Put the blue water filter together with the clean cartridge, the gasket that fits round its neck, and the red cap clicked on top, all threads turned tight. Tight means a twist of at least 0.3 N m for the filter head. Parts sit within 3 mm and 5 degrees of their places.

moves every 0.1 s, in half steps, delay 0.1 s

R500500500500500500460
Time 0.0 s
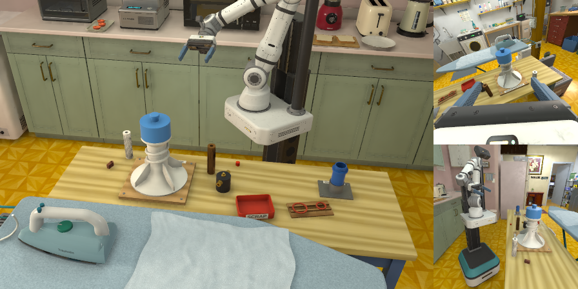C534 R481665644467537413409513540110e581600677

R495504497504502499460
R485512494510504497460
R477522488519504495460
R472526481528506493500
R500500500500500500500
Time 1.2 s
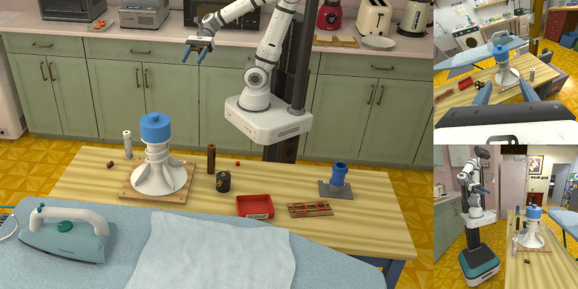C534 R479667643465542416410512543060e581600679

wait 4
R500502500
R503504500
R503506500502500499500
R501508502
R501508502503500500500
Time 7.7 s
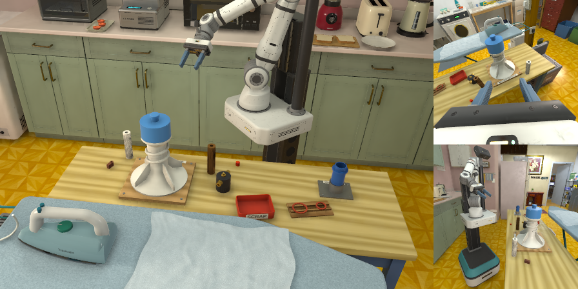C534 R476672641464553423412509547060e581599682

R504506502
R504506502
R504506502
R504506505
R503504507
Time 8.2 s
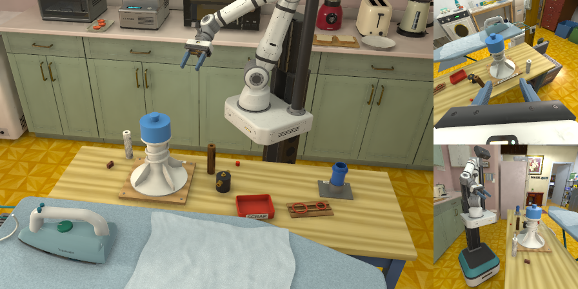C534 R478674642464553423412508547060e581600682

R505504509
R505504509
R503502510
R501500514
R503500516
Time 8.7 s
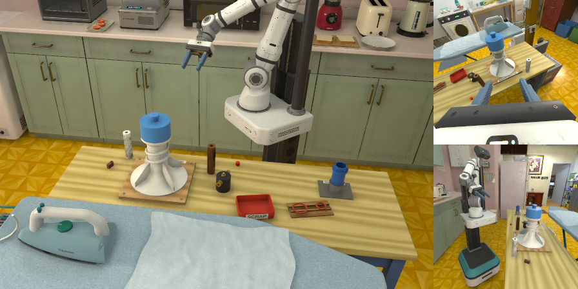C534 R478674644464553423412509547060e581600680

R504500517
R505500519
R503500520
R502500519
R504500517
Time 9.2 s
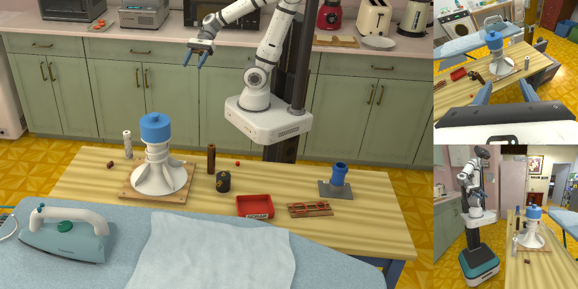C534 R479674649464553423412509547060e581600677

R505500516
R504500512
R502500509
R501500507
hold
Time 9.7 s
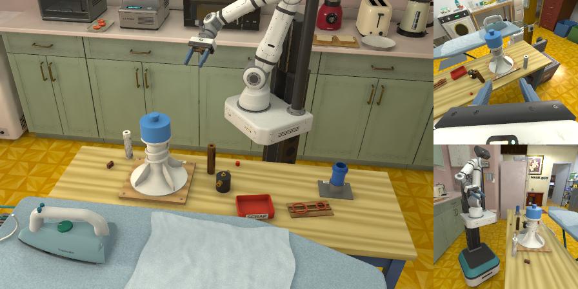C534 R480674653464553423412509547060e581600675

hold
R500500500
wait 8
R500502500
R500508500e500508500
R500516500e502518499
R500524500e503528500
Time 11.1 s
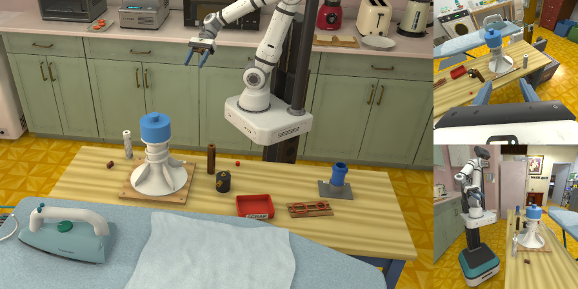C534 R480676653464553423412509547060e580601675

R500532500e502534499
R500542500e500540500
R500548500e498542501
R500552500e494542502
R500550500e496540501
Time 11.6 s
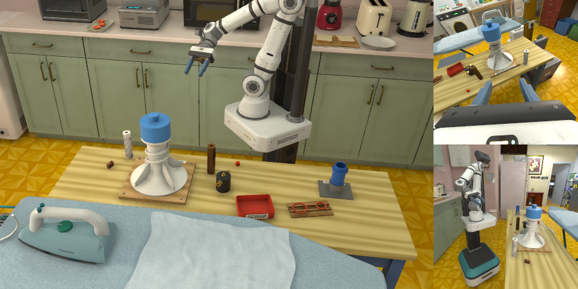C534 R480688653464553423412508547060e580612675

R500544500e498540501
R500542500e498540501
R498540501e500540500
R498540501e500542500
R500542500e500542500
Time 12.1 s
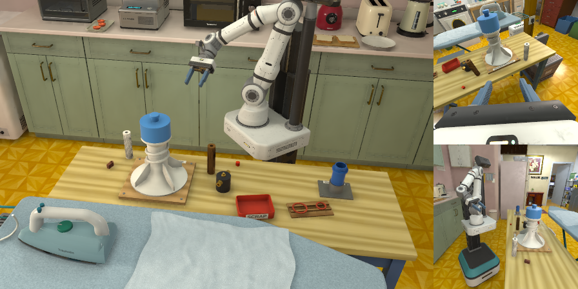C534 R480699653464553423412508547060e580623675

R500542500e500542500
R499542498e500542500
R499540498e500542500
R500542500e500542500
R498544501e500542500
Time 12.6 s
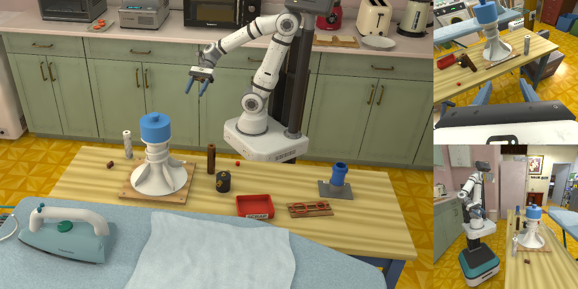C534 R480711653464553423412509547060e580634675

R500542500e500544500
R500540500e500542500
R500540500e500542500
R500542500e500542500
R500540500e500542500
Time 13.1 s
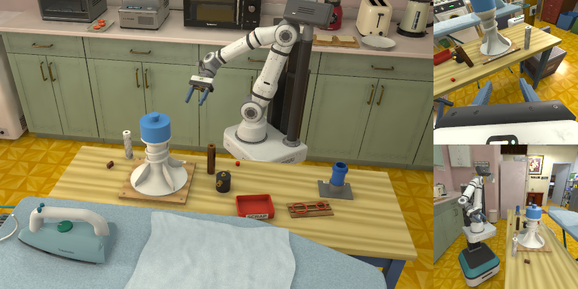C534 R480722653464553423412509547060e580646675

R500540500e500542500
R500540500e500542500
R500540500e500542500
R500540500e500542500
R500542500e500542500
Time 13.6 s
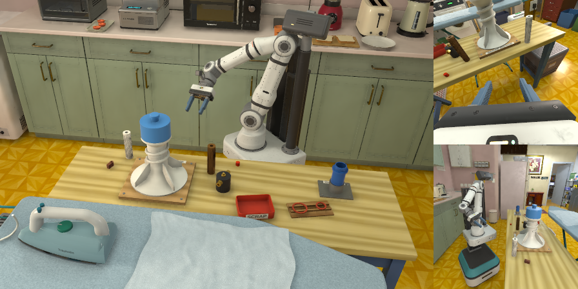C534 R481734653464553423412509547060e580657675

R500538500e503542500
R499530498e507544499
R499518498e509534498
R500510500e504518499
hold
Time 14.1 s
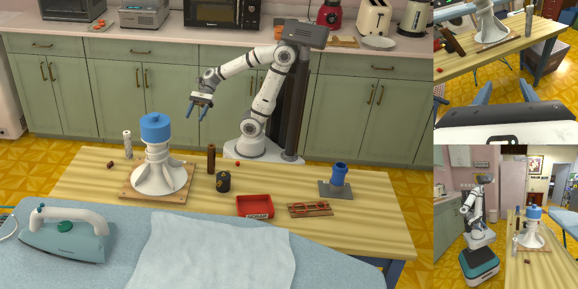C534 R480740653464553423412509547060e581666675

hold
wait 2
R491494508502504499500
R480486513504508499500
R469474522507512497500
R460464530509516495500
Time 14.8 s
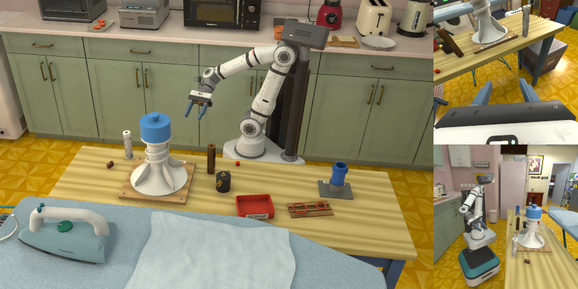C534 R478738655462555426414508551060e581666675

R456458535512518496500
R459456538513520494500
R461454541513522494500
R463452543513522494500
R468450543513522494500
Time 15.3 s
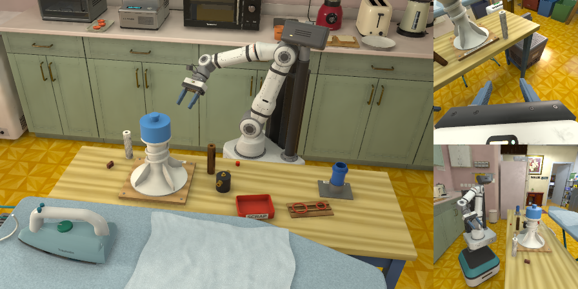C534 R466727665453565440425506566060e581666675

R473450543513522494500
R478454540512522496500
R484460538512520496500
R490468529507514497500
R494480518506510498500
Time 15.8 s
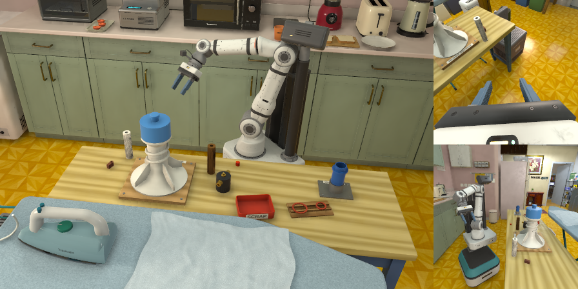C534 R460714676447573458439501579060e581666675

R498492510
R500496503
hold
hold
hold
B502500501
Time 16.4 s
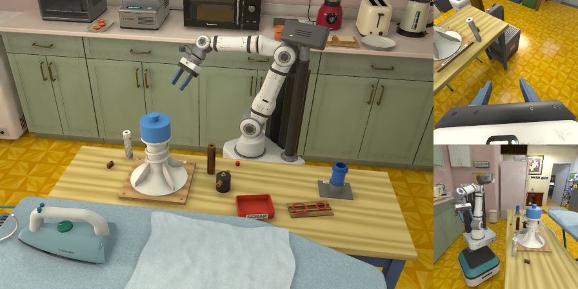C534 R460713678446574461441500581060e581666675

B509500505
B518500512
B528501521
B537501529
B544501535
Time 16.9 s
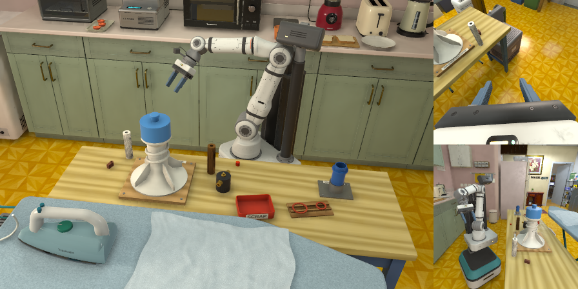C534 R451712668447574459439500579060e572666669

R499502498 B550501542
B555502548
B558502551
R500500500 B560503552
R500500497 B559504554
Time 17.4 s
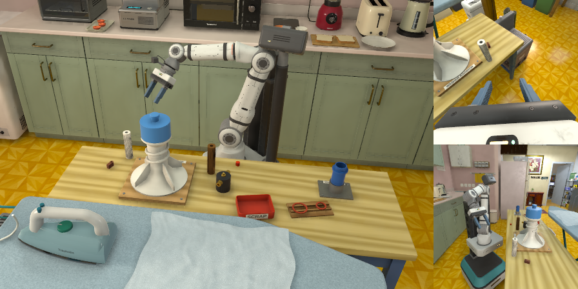C534 R430713638452574454430500572060e550666653

B556504553
B551505550
B546505544
B539505536
B530505526
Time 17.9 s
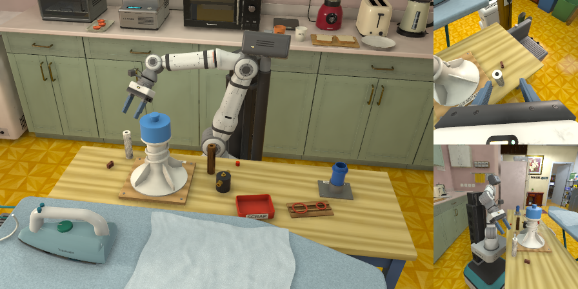C534 R415713606459575447421500561060e532666638

B521505515
R501498504 B511506504
hold
hold
hold
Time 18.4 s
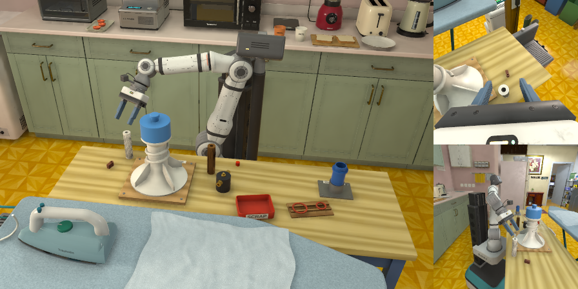C534 R413713599461574446419500558060e529666634

hold
R500500500
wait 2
R503504497500496500500 B500500500
R507512497500492500484
R509528495500492500500
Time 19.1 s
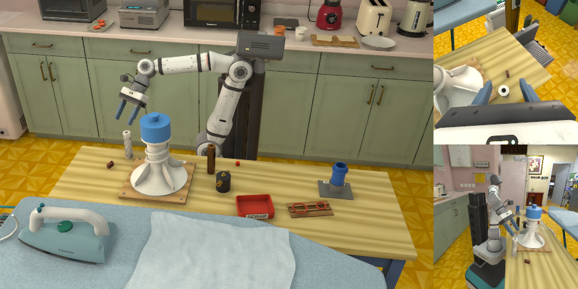C534 R413713598462574445418500557060e528666634

R510542497500494500500
R506552498500498500500
R503552497500502500500
R502542499500506500500
R500528500
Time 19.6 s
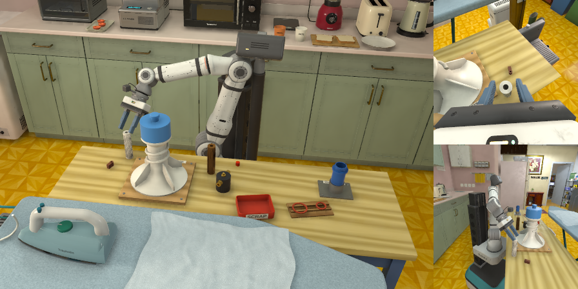C534 R415725597463574444417500555044e528666634

R498514501
hold
R500500500
R500500500500500500482
hold
hold
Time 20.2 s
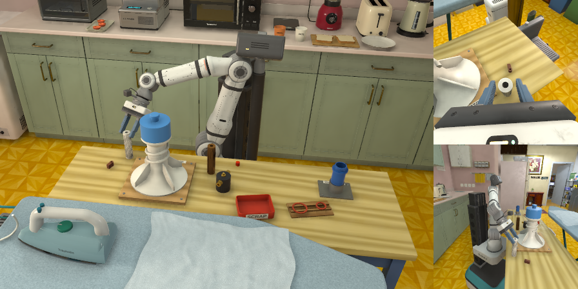C534 R415728598462574445417500556044e528666634

hold
hold
hold
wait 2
R497482500
R494462499
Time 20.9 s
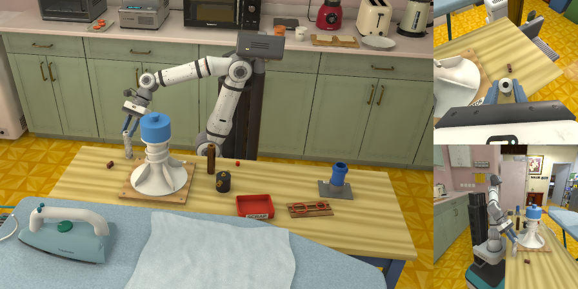C534 R415727598462574445417500556029e528666634

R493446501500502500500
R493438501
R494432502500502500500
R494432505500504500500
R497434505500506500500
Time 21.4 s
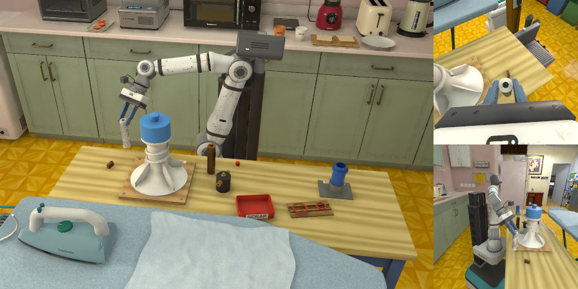C534 R413710598461574446419500558029e528666634

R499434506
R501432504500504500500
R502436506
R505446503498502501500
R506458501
